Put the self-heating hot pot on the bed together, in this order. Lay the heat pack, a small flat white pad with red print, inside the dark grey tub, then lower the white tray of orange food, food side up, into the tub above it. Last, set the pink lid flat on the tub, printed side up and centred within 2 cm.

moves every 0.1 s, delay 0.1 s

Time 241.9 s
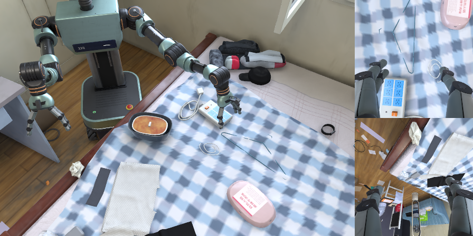C551 R371741432508587451599500517126t500425646i512574647m488574647e350743517 L561787480527593473429500430118t500568647i512432648m488433648e497751556

Lt500504499
hold
Lt500496500i500504500m500505500
Lt500488500i500512500m500512500
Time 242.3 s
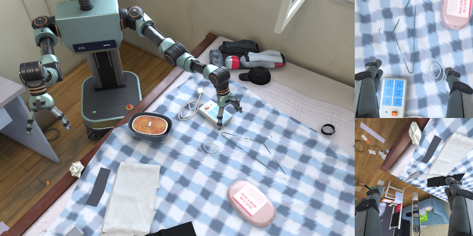C551 R371741432508587451599500517126t500425646i512574647m488574647e350743517 L561787480526593473429500430126t500574646i512426647m488426647e497751556

Lt500488500i500512500m500512500
Lt500490499i500511499m500511499
Lt500494500i500511500m500511500
Lt500495500i500511500m500512500
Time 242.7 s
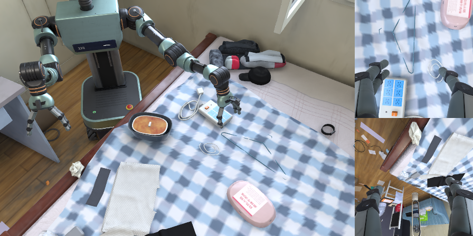C551 R371741432508587451599500517126t500425646i512574647m488574647e350743517 L561787480526593473429500430101t500560646i512442647m488442647e497751556

Lt500495500i500512500m500512500
Lt500494499i500512496m500512496
Lt500492500i500512492m500512491
Lt500491500i500513485m500514485
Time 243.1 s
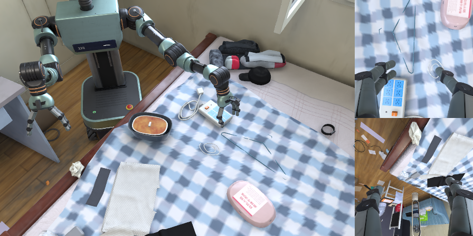C551 R371741432508587451599500517126t500425646i512574647m488574647e350743517 L561787480526593473429500430079t500553645i512457645m488457644e497751556

Lt500491497i500512488m500511488
Lt500491493i500510492m500510493
Lt500491490i500510498m500510498
Lt500487487i500512499m500512499
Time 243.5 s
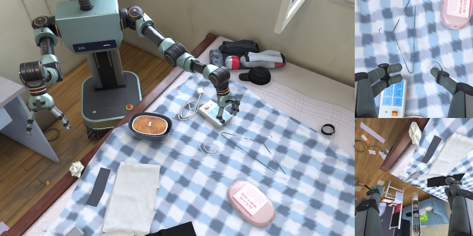C551 R371741432508587451599500517126t500425646i512574647m488574647e350743517 L561787480526593473429500430052t500541641i512472631m488472631e497751556

Lt500489491i500512500m500512500
Lt500492495i500505500m500505500
Lt500494498i500505500m500504500
Lt500495500
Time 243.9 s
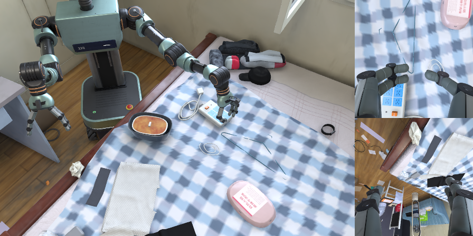C551 R371741432508587451599500517126t500425646i512574647m488574647e350743517 L561787480526593473429500430028t500528630i512483631m488483631e497751556

Lt500492500i500502500
Lt500493500
Lt500494500
Lt500495500
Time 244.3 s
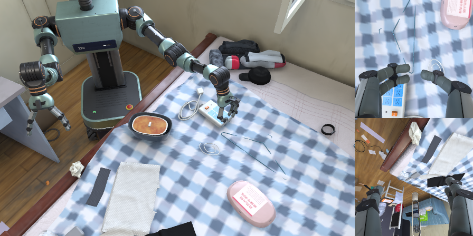C551 R371741432508587451599500517126t500425646i512574647m488574647e350743517 L561787480526593473429500430018t500520630i512485631m488485631e497751556

Lt500499499i500501499m500502499
Lt500498498i500503499m500503499
Lt500499500i500501500m500501500
Lt500497499i500502499m500501499
Lt500499501i500499501m500498501
hold
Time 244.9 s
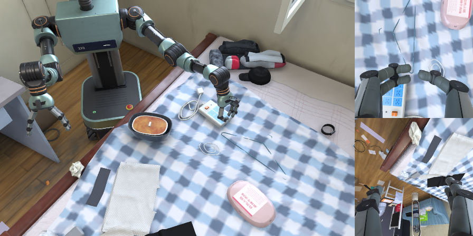C551 R371741432508587451599500517126t500425646i512574647m488574647e350743517 L561787480526593473429500430011t500515629i512487630m488487630e497751556

hold
R499501501 L499500501i500499500
R499506501e500506500 L499505501e499504499
R499514501e500513500 L499513501e499512499
R499521501e500520500 L499520501e499519499
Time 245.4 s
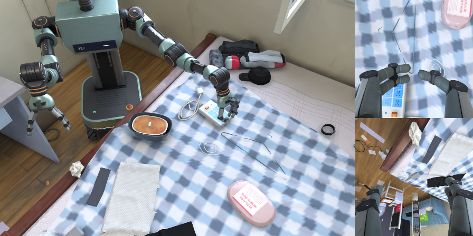C551 R371743432508587451599500517126t500425646i512574647m488574647e350745517 L561789480527593473429500430013t500516630i512486631m488485631e497752556

R499525500e500525500 L499525501e499522499
R499524501e500524500 L499523501e499522499
R499522501e500522500 L499521501e499521499
R499520501e500520500 L498519501e499521499
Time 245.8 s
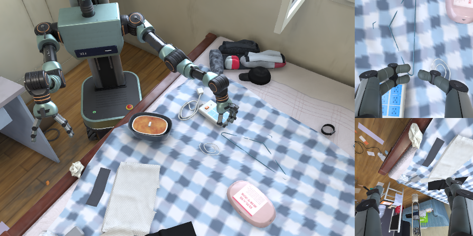C551 R371753432508587451599500517126t500425646i512574647m488574647e350754517 L561799480526593473429500430013t500516630i512486631m488485631e497761556

R499519501e500519500 L498519501e499520499
R499518501e500519500 L499518501e499518499
R499519501e500520500 L499519501e500519499
R499520501e500520500 L499519501e500519499
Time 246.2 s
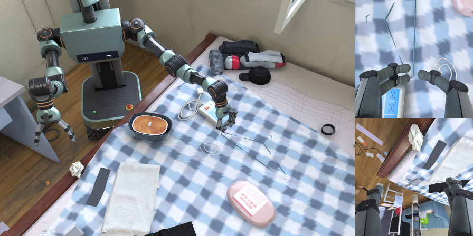C551 R371762432508587451599500517126t500425646i512574647m488574647e350763517 L561808480526593473429500430013t500516630i512486631m488485631e497770556

R499520501e500520500 L499519501e499519499
R499517501e500518499 L499516501e500518499
R499512501e499514499 L499511501e500516498
R499506501 L499505501
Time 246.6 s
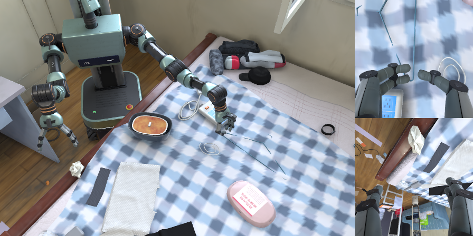C551 R371770432508587451599500517126t500425646i512574647m488574647e350772517 L561816480526593473429500430013t500516630i512486631m488485631e497778556

hold
hold
hold
R499500500
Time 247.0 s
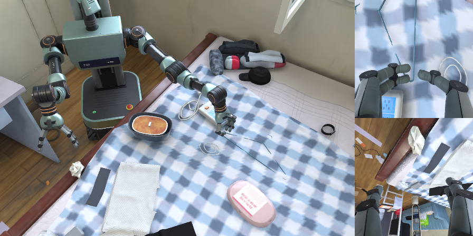C551 R371770432508587451599500517126t500425646i512574647m488574647e350773517 L561817480527593473429500430013t500516630i512486631m488485631e497781556

hold
L499503501
L498508500
L498512499
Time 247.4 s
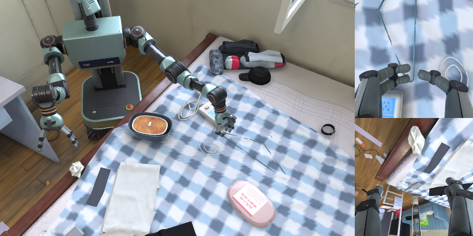C551 R371771432508587451599500517126t500425646i512574647m488574647e350773517 L561818480527593473429500430013t500516630i512486631m488485631e497781556

L498514499500499500500
L498514500
L498512500
L498506500
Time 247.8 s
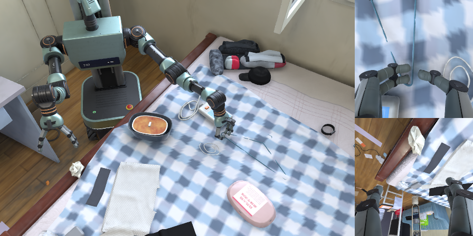C551 R371771432508587451599500517126t500425646i512574647m488574647e350773517 L561824479527593474430500429013t500516630i512486631m488485631e497783556

hold
L499499501
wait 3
L499499501
L499501501
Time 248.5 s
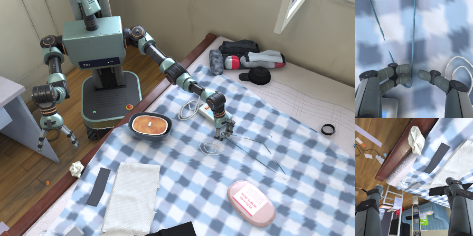C551 R371771432508587451599500517126t500425646i512574647m488574647e350773517 L560826479527593474430500429013t500516630i512486631m488485631e497784556

L499502501
L499503501
L499502501
L499502501
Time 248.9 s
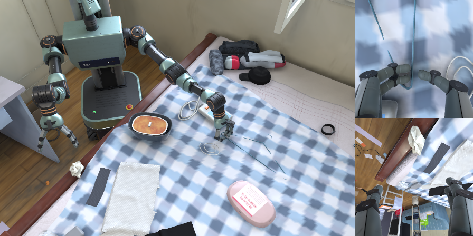C551 R371771432508587451599500517126t500425646i512574647m488574647e350773517 L561827479527593474430500429013t500516630i512486631m488485631e497784556

hold
hold
L495500499500499501500
L491499497500497501500
L487499495501496501500
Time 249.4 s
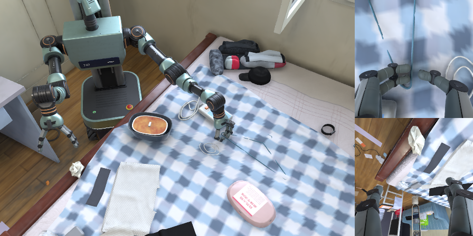C551 R371771432508587451599500517126t500425646i512574647m488574647e350773517 L560827478526593474430500428013t500516630i512486631m488486630e496784556

L485499494501495502500
L483499495502494503500
L483500498503495504500
L484500501503495504500m500500501
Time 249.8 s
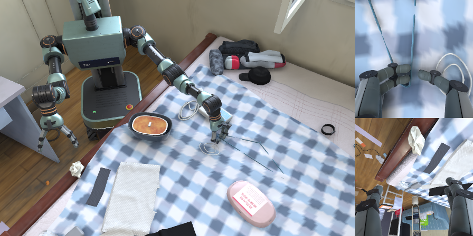C551 R371771432508587451599500517126t500425646i512574647m488574647e350773517 L554827476525594479436500423013t500516630i512486631m488485630e494784554

L484500504503496505500
L485500507504496505500
L486500509504496506500
L486500510504497506500
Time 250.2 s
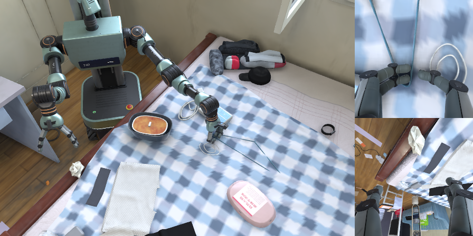C551 R371771432508587451599500517126t500425646i512574647m488574647e350773517 L547828478520597485441500420013t500516630i512486631m488486631e492783552

L487500510504497506500
L487500510504497506500
L486500510504497506500
L486501510504497506500
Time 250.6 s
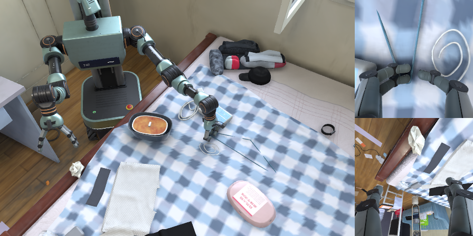C551 R371771432508587451599500517126t500425646i512574647m488574647e350773517 L542828482512599492444499417013t500516630i512486631m488486631e492784552

L487500509504497506500
L488500509503498505500
L491500507502498504500
L495500505
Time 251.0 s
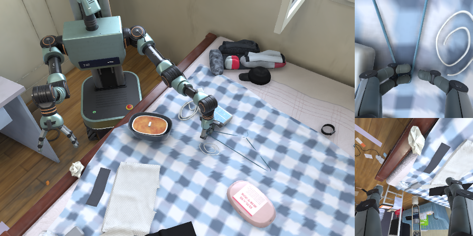C551 R371771432508587451599500517126t500425646i512574647m488574647e350773517 L537828486505600497447500415013t500516630i512486631m488486631e492785552

hold
L499500501
hold
L499500501500501501500m500499500
L500500501501504501500
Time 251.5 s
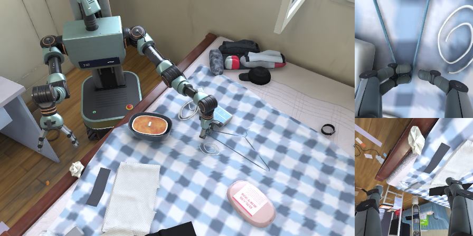C551 R371771432508587451599500517126t500425646i512574647m488574647e350773517 L536828486503600498448500415013t500516630i512486631m488486631e492786553

L500500500501508501500
L501500500501510502500
L501500500500510502500
L500500501500507501500
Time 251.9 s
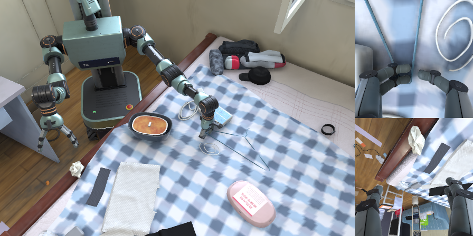C551 R371771432508587451599500517126t500425646i512574647m488574647e350773517 L536829486501600500440500420013t500516630i512486631m488486630e492782551

Lm500498502
hold
hold
Lt500495500i500505500m500504501
hold
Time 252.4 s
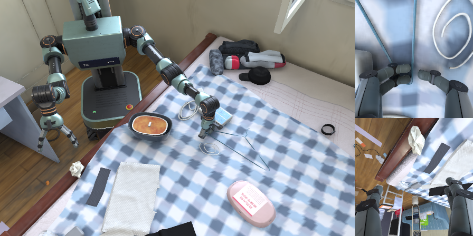C551 R371771432508587451599500517126t500425646i512574647m488574647e350773517 L536829486500600500435500424012t500516630i512486631m488486630e492780551

Lt500495500i500505500m500505500
Lt500496500i500500499m500499500
Lt500496500i500499500
Lt500496500m500498500
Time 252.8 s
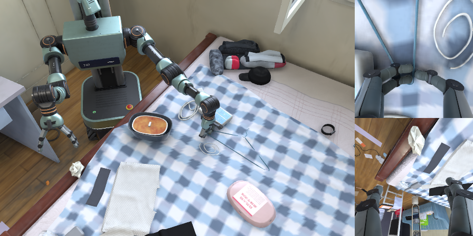C551 R371771432508587451599500517126t500425646i512574647m488574647e350773517 L537829486500600500435500424003t500510630i512490631m488490630e492780551

Lt500501499i500501500m500500501
Lt500500499i500502499m500502500
Lt500499498i500504498m500503499
hold
Lt500498499i500503499
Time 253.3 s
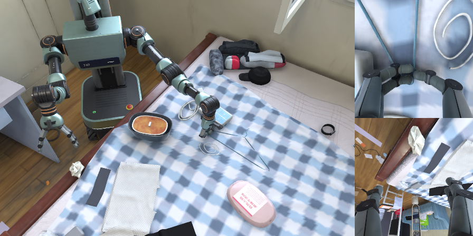C551 R371771432508587451599500517126t500425646i512574647m488574647e350773517 L537829486500600500435500424000t500507628i512491630m488490630e492780551

Lm500502500
hold
L499498500t500496498i500504498m500504499
L499494500t500494496i500506497m500506497
L499489500
L499485501500500500500t500493496i500507497m500506497
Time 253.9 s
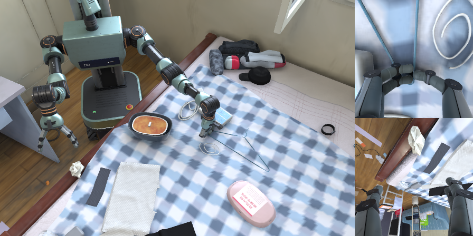C551 R371771432508587451599500517126t500425646i512574647m488574647e350773517 L537828486500600500435500424000t500507628i512491630m488491630e492780551

L499484501501500501500
L499484501t500492495i500507496m500507497
L499483501
L499483502500500500500
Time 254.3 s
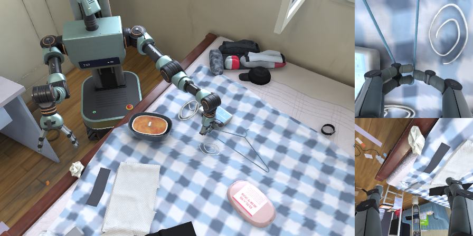C551 R371771432508587451599500517126t500425646i512574647m488574647e350773517 L537822486498600501435500424000t500507629i512491631m488491630e492774550

L499483504500499501500
L500485507501499501500
L502489510501499501500
L503494513501499501500
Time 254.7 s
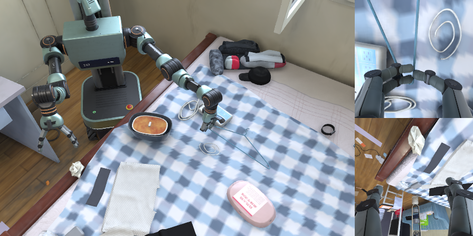C551 R371771432508587451599500517126t500425646i512574647m488574647e350773517 L537816487497600502436500423000t500507629i512491631m488491630e492770550

L504498515501498502500
L504499515501498502500
L503498513501499501500
L503498512501499501500
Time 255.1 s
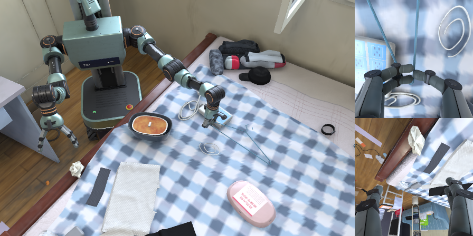C551 R371771432508587451599500517126t500425646i512574647m488574647e350773517 L539815493495600503438499422000t500507629i512491631m488491630e495774552

L501499508
L500499505
hold
hold
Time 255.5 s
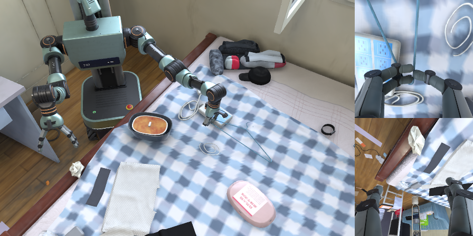C551 R371771432508587451599500517126t500425646i512574647m488574647e350773517 L540815495494600504438499421000t500507629i512491631m488491630e496776554

hold
L499500501
L499502501
L499504501
L499503500
hold
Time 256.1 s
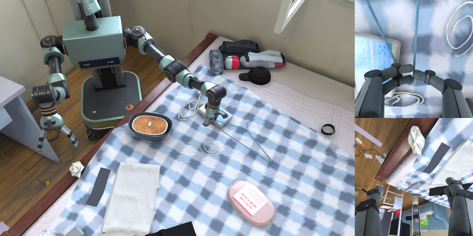C551 R371771432508587451599500517126t500425646i512574647m488574647e350773517 L540817496494600504438499421000t500507629i512491631m488491630e496777554

hold
hold
L499499501t500496498i500504498m500504498
Lt500501500i500501500m500501500
Lt500502500i500498500m500498500
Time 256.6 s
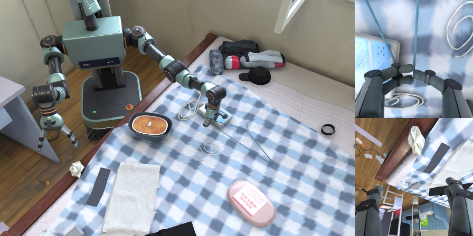C551 R371771432508587451599500517126t500425646i512574647m488574647e350773517 L540817495494600504438499421000t500507629i512491631m488491630e496777554

Lt500503500i500497500m500497500
Lt500506500i500495500m500495500
hold
Lt500504500m500498500
hold
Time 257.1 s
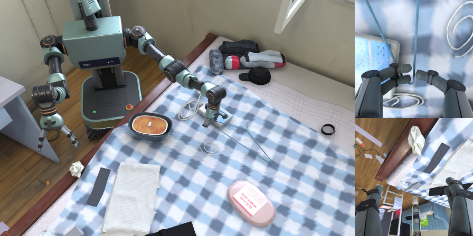C551 R371771432508587451599500517126t500425646i512574647m488574647e350773517 L540817495494600504438499421008t500512629i512487631m488487630e496777554

hold
hold
R499497501 L499496501
R499492501e500492500 L499491501e499490499
R499484501e500484500 L498483501e499482499
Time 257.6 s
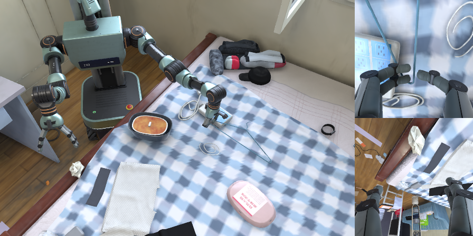C551 R371770432508587451599500517126t500425646i512574647m488574647e350773517 L540817495494600504438499421010t500514629i512486631m488487631e496777554

R499476501e500476500 L498475502e499475499
R499471501e500472499 L499471502e499471498
R499470501e500471499 L499470501e499471498
R499472501e500472499 L499471501e499472498
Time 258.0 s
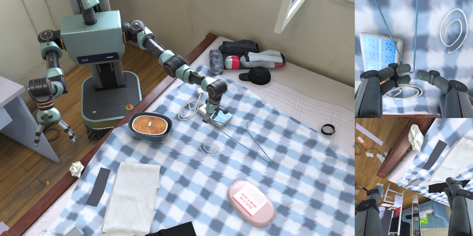C551 R371760432508587451599500517126t500425646i512574647m488574647e350764517 L540806495494600504438499421010t500514629i512486631m488487631e496768554

R499474501e500474500 L498473501e499473498
R499476501e500476500 L499475501e499474498
R499478501e500478500 L499478501e499476499
R499482501e500481500 L499482501e499478499
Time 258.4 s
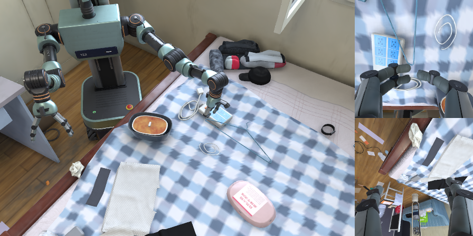C551 R371749432508587451599500517126t500425646i512574647m488574647e350754517 L540796495494600504438499421010t500514629i512486631m488487631e496758554

R499489501 L498489502e499486499
Le499493499
L499498501
R499499500 L499498501500500500500
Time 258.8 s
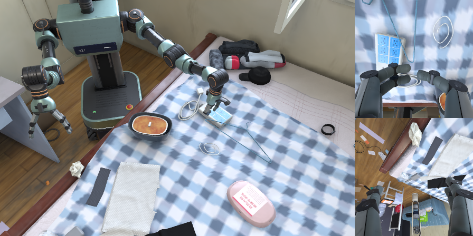C551 R371746432508587451599500517126t500425646i512574647m488574647e350749517 L540792495494600504438499421010t500514629i512486631m488487631e496752554

hold
hold
L499499501497504495500t500508501i500493500m500492500
L500500500494509490500
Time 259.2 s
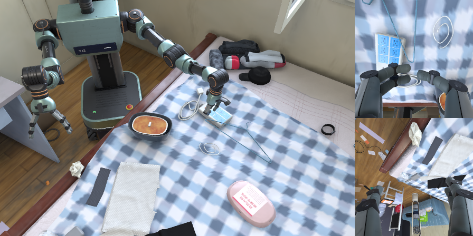C551 R371746432508587451599500517126t500425646i512574647m488574647e350748517 L540792495494600504438499422011t500515629i512486631m488486631e496752554

L500502501492513487500t500506500m500494500
L499502501491515485500
L497504501492516483500
L497505502494517482500
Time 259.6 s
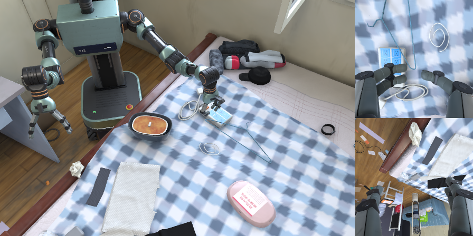C551 R371746432508587451599500517126t500425646i512574647m488574647e350748517 L541794495514599491424505435025t500522629i512480631m488479631e497768561

R499499501 L496505503496518482500
L495506504498518482500
L494507505501517482500
L493508506503518481500
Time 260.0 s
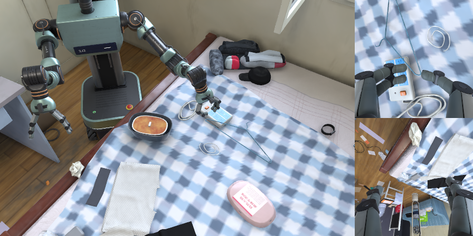C551 R371746432508587451599500517126t500425646i512574647m488574647e350748517 L540796496535591480414523455025t500522629i512479631m488479631e497781572

L492509507506518482500
L491510509508517482500
L489510509510516483500
L488511510512516483500
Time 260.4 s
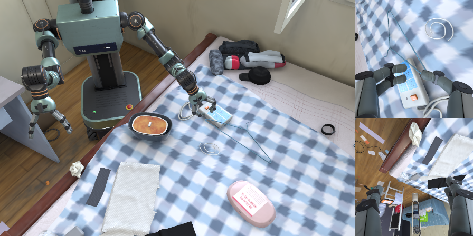C551 R371746432508587451599500517126t500425646i512574647m488574647e350748517 L537801499553582476415549480025t500522629i512479631m488479631e494791580

L489512510513516482500
L490515510513515482500
L493520508512513484500
L496525506510510487500
